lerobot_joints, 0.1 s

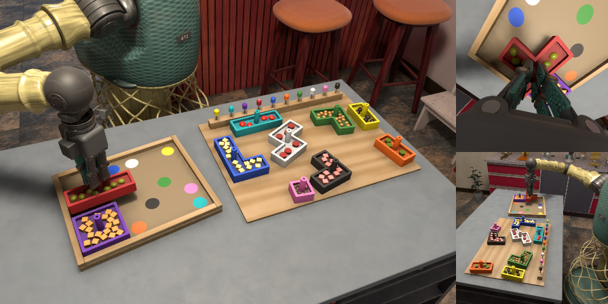R joints 144 94 49 122 -87 -103 -69, 508 -547 108, 0 -1 -100, 99 15 0, 10. Torso joints 559. Base. Camera 1127 -778 748, -49 53 -69, 73 69 2
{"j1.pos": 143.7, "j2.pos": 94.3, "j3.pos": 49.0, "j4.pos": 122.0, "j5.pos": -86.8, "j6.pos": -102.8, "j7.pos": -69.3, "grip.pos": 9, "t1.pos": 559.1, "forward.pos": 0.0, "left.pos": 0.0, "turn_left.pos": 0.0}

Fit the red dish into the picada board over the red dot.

{"j1.pos": 143.7, "j2.pos": 94.5, "j3.pos": 49.0, "j4.pos": 121.7, "j5.pos": -86.9, "j6.pos": -102.9, "j7.pos": -69.7, "grip.pos": 5, "t1.pos": 559.2, "forward.pos": 0.0, "left.pos": 0.0, "turn_left.pos": 0.0}
